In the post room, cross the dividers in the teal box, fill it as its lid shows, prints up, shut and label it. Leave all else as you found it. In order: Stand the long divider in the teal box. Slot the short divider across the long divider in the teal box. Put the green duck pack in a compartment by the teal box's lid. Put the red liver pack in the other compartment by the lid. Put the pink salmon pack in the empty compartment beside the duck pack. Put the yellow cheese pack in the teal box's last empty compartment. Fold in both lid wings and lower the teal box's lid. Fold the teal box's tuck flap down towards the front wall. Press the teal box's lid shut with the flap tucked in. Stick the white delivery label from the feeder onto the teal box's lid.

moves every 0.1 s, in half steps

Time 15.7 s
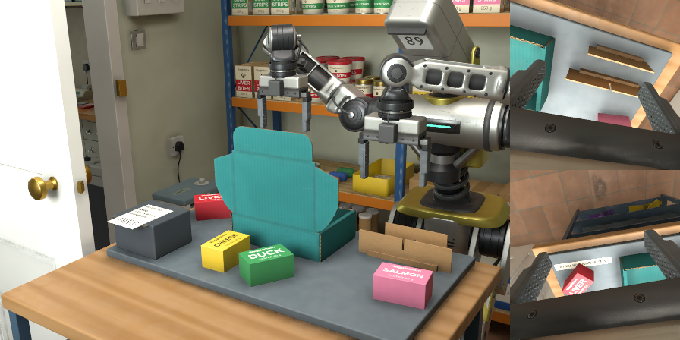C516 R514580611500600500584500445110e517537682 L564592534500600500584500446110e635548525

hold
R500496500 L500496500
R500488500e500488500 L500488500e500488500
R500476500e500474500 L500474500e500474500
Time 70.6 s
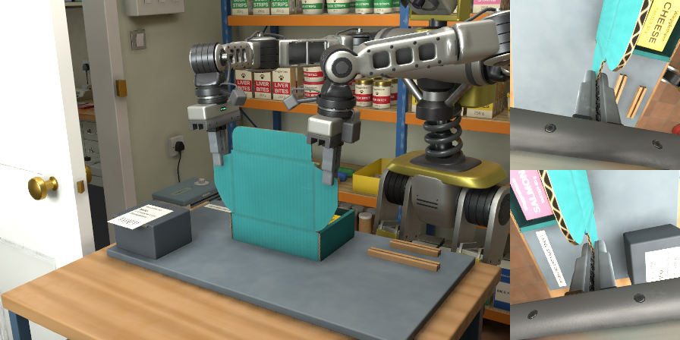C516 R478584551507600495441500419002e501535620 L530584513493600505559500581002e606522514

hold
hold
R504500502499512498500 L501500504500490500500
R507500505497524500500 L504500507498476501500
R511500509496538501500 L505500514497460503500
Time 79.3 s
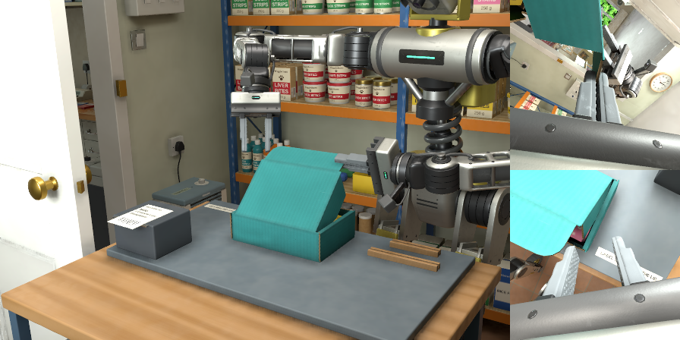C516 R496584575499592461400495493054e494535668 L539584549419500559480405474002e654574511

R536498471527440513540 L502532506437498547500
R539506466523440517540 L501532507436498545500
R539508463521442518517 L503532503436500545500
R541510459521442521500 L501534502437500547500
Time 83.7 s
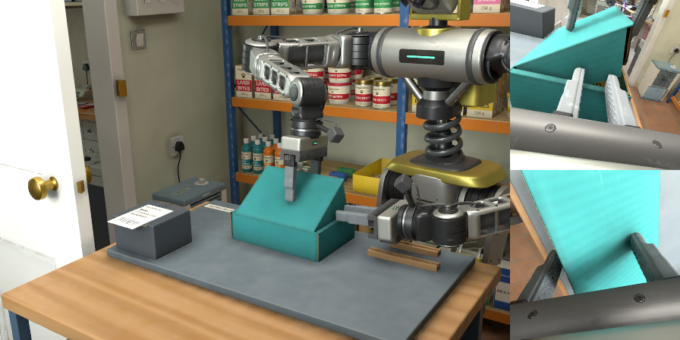C516 R520603549492599490440487421080e501537621 L539608536419507559559500581026e651594526

hold
hold
R499502498500500500500 L499502498500500500500
hold
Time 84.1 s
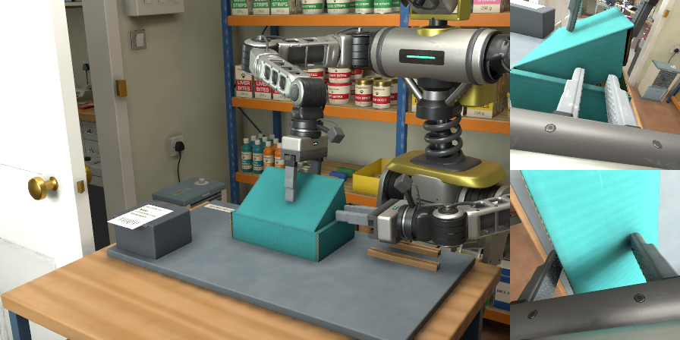C516 R520604549492599489440486421080e501537622 L539608536419506559559501581026e651594526

hold
R499500498503500497503
hold
hold
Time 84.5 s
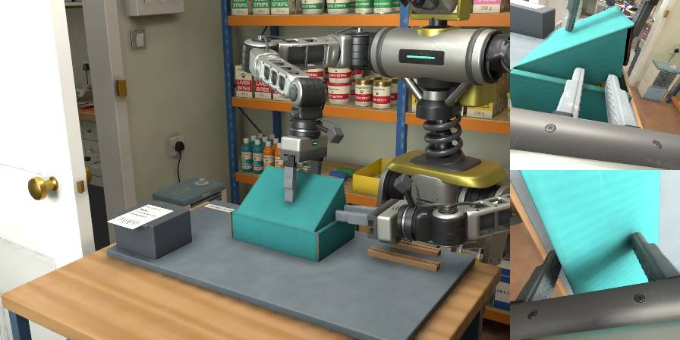C516 R520603549493599490440488421083e501537621 L539608536419506559559501581026e651594526

R498506501502502499500
R498510504505502496500
R500516506505502496497
R501520507
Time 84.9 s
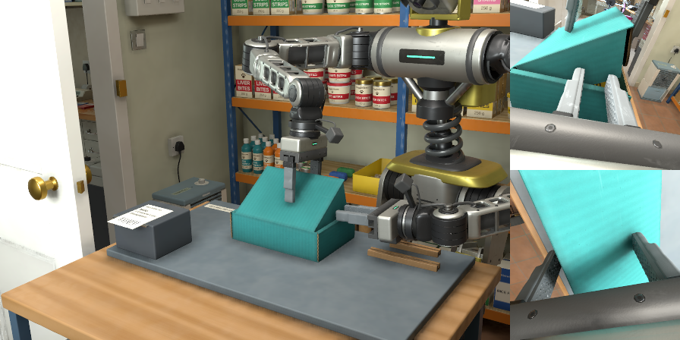C516 R520604549493599490439488421084e501537621 L539608536419506559559501581026e651594526

R502524509
R501524507
R501522507
R500518506504500499506
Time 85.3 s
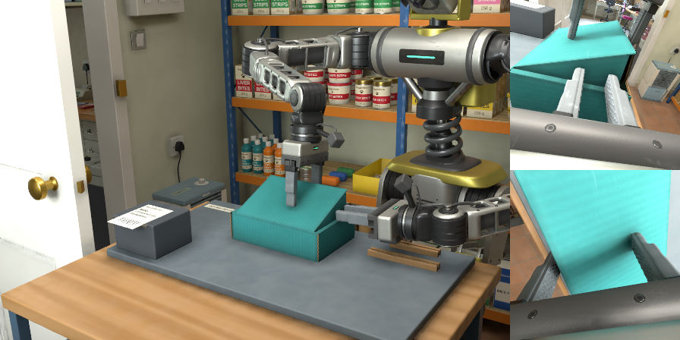C516 R521606550494599490439488421082e501539622 L539608536419506559559501581026e651594526

R502514509
R504512510504500499505
R504510510
hold
R502512509
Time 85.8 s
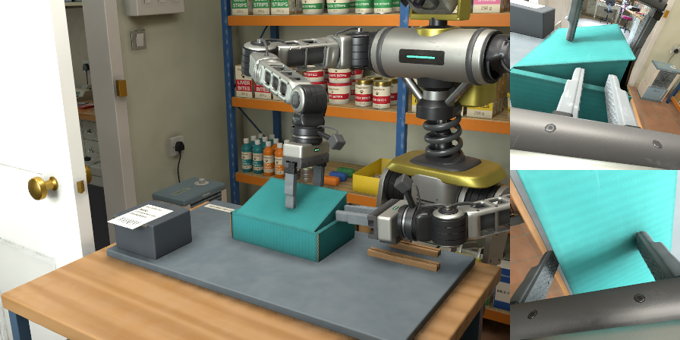C516 R521607551493599491440488421093e500539622 L539608536419506559559500581026e651594526

R502516509
R502516509
hold
hold
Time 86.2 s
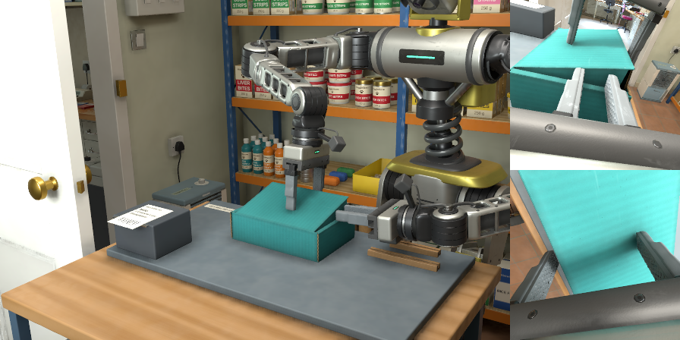C516 R521608551493599491440488421093e500540622 L539608536419506559559500581026e651594526

R502514506
R502520506
R502524506
R502522506
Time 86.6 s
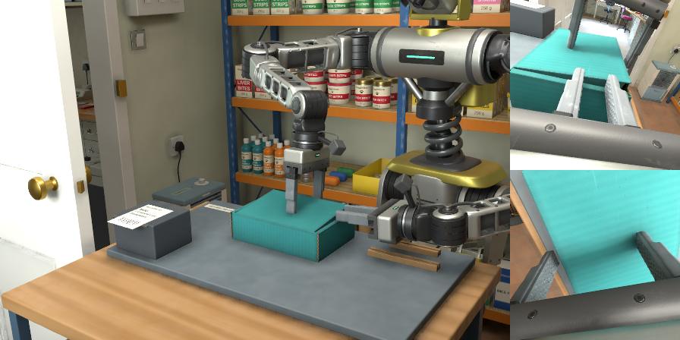C516 R521611551493599491440489421093e500541622 L539608536419506559559500581026e651594526

R501520504
R501516504
hold
hold
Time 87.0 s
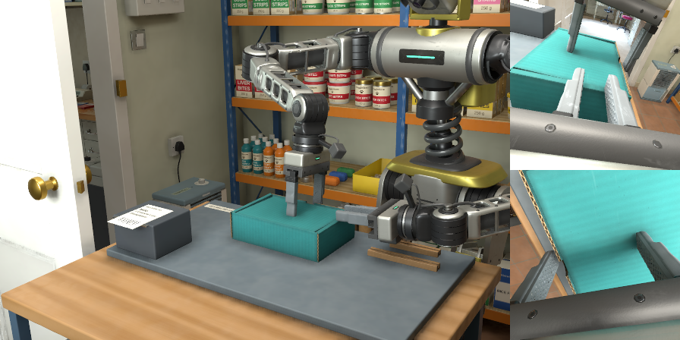C516 R521612551493599491440488421093e501541622 L539608536419506559559501581026e651594526

R501494504 L506488495
R501472504 L512474489
R500444503 L512462489
R500428500 L509456495
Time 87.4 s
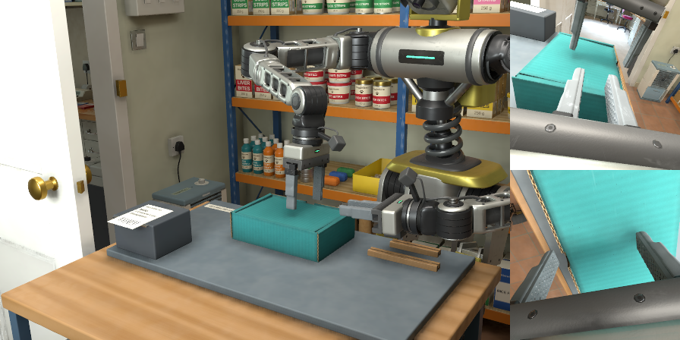C516 R521606552494599492439490421092e500539623 L541603534419507559559500581026e654592525

R500438500 L503444497
R500454500 L500436500
R500476500 L500444500
R500492500 L500460500
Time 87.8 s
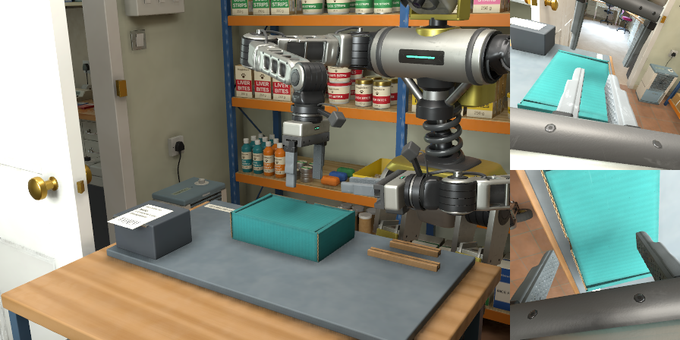C516 R522596552494600492439490421092e500534623 L541591534419507558559501581026e655588521

L500480500
hold
L500500500
hold
B500500499
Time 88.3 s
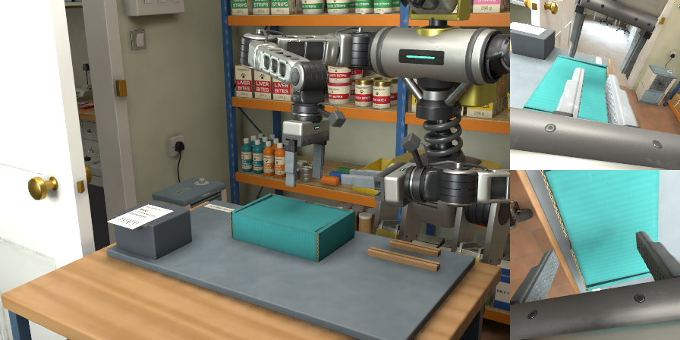C516 R521596552494600492439490421092e500534623 L541588534419507559559501581026e656587520

B502500493
B507500482
B512500468
R496502501 L497502500 B517499456
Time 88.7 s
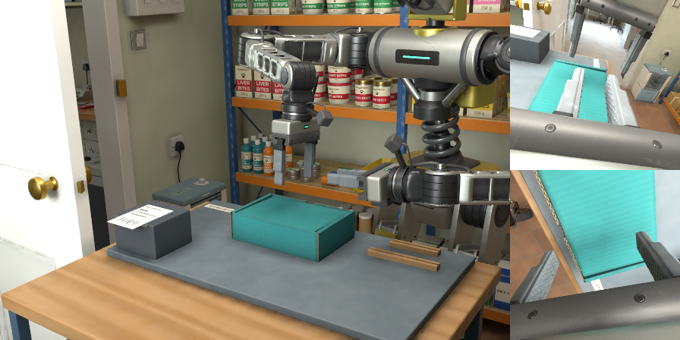C516 R514596556493600493434490425092e498534627 L533588537423507564564501577026e648587516

B520499445
L497500503 B523499436
R498500501500502500500 B526498430
B528498426
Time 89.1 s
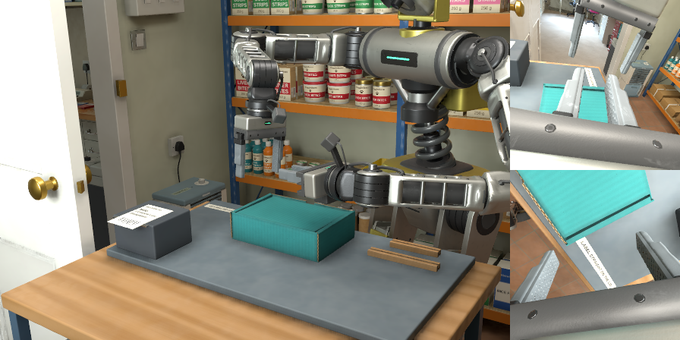C516 R497596568492600494422490438092e493534643 L512588547435506576576501565026e620587506

B528498424
B527498425
B526498429
B524499434
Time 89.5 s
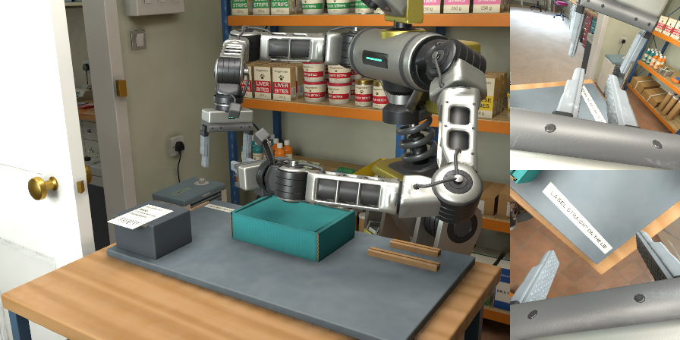C516 R478596589491600496410490457092e491534662 L488588564454507588589501546026e584587500

B521499442
B517499452
B513499464
R502500499 L502500499 B508500477
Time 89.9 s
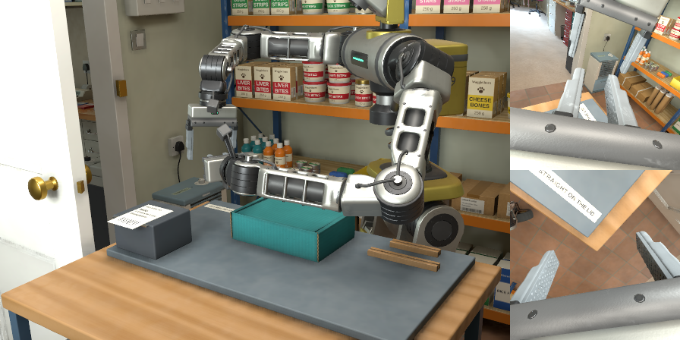C516 R468596606491600497405490472092e492534675 L474588580468507595595500532026e560587501

L502500496 B503500490
R502498496500498500500
hold
hold
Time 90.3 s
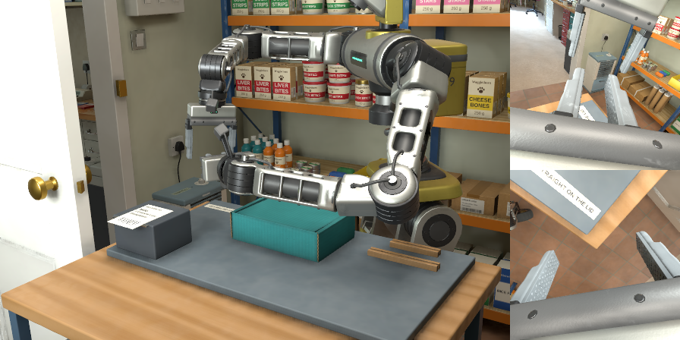C516 R468596606491600497405490472092e492534677 L473588580469507595595501531026e557587502

L500500500
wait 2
R503478497500500500460 L499478496502498496504
R511456488499500498460 L494458487503494492500
R534444460492502497460 L487464466510484478500
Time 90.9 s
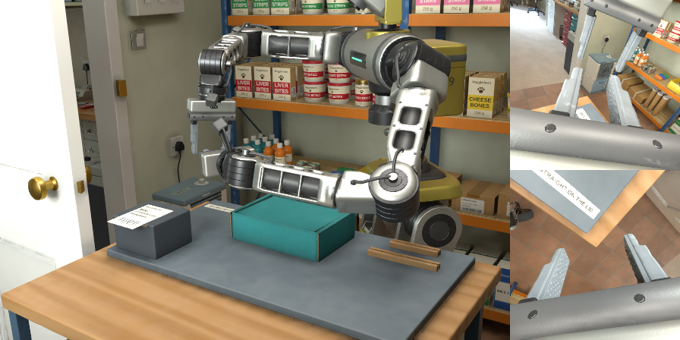C516 R469591605491600497404491472053e492531676 L473584579467507594594497533030e557585500

R556448433486504493460 L478484447517474464500
R574462412484506490460 L472508431523466453500
R583476401482508489486 L469524421529462448500
R585482397481508490500 L467532417535460449500
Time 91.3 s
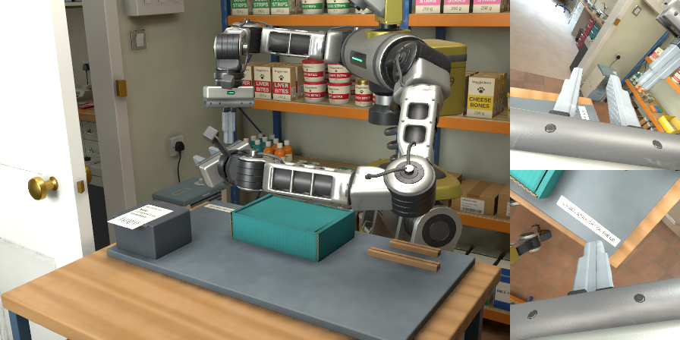C516 R483582588496599486403493477000e492529667 L467584565448506585578462550030e564581494

R587482395479506491500 L466534415540460452500
R586482398479506491500 L468534414543460455500
R586482398478506490500 L468534414545460458500
R585482397478506490500 L468532414548460461500
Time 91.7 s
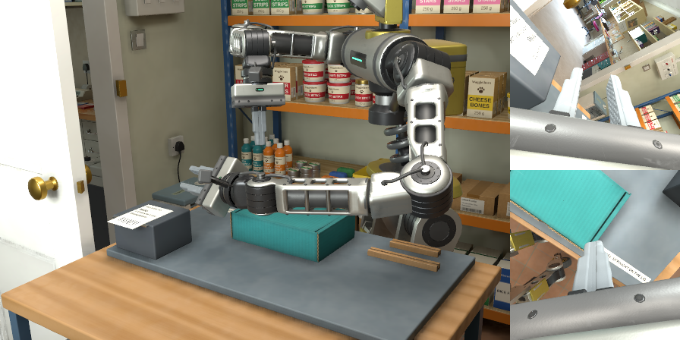C516 R501578565502596471402496483000e492530652 L460591547427504568542424550030e570581493

R584480398479506491500 L469534416550460467500
R579480405483506493500 L469532416553460470500
R573478413488504495500 L467534417554460474500
R556482433 L457536426551462479500
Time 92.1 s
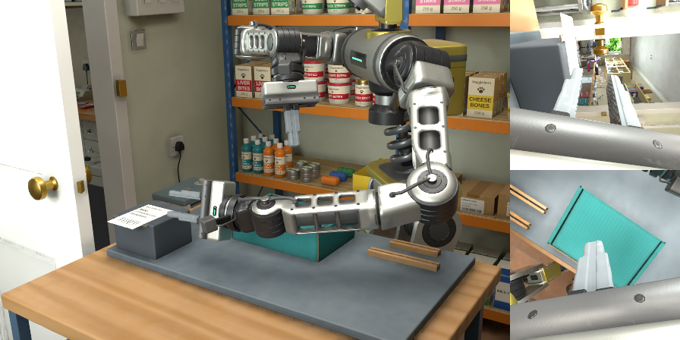C516 R518574544505591460401500487000e497529636 L453598529410501545510403522030e573586496

R537486454496500498500 L449542441545468485500
R518492479 L446536468529480491500
L454526493513490497500
R500500500 L473512502
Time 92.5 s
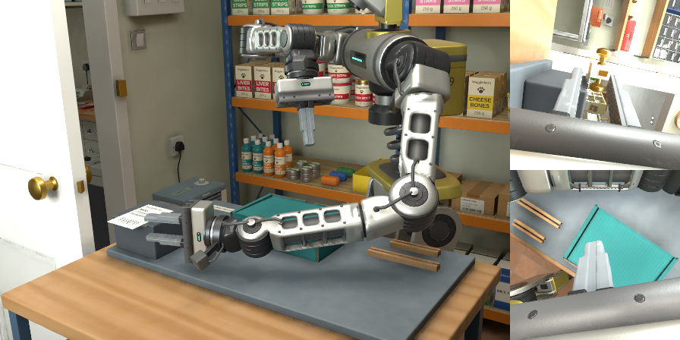C516 R523572538506591458401500487000e500528630 L443606521405500530500400500030e565592504

hold
L500500500
hold
L498500501
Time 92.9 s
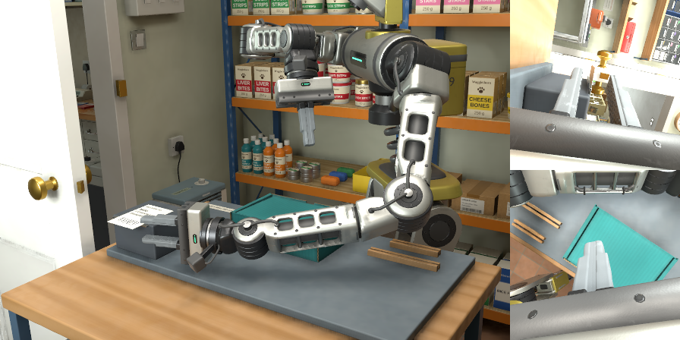C516 R523572538506591458401500487000e500529630 L441607521404500529500400500030e564593505

L487500506
L473500508
L465500512
L464500510
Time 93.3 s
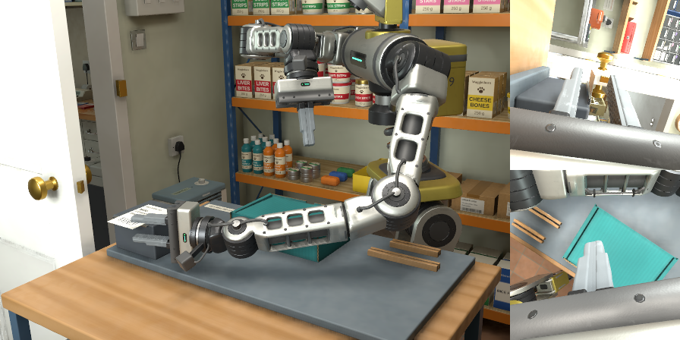C516 R523572538506591458401500487000e500529630 L435607523404500529500400500030e559593507

L471500509
L477500507
L484500503
L491500502
